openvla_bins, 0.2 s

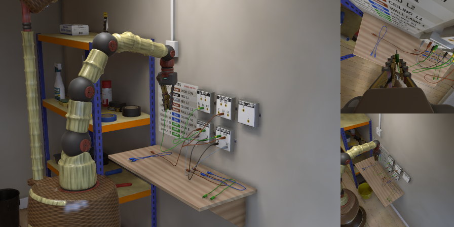R -8 -38 2374, 3 96 28, 88 10 -46, 10. Base. Camera 854, 0 -97 -24

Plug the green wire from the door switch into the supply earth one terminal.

156 109 104 129 166 138 0 128 128 128
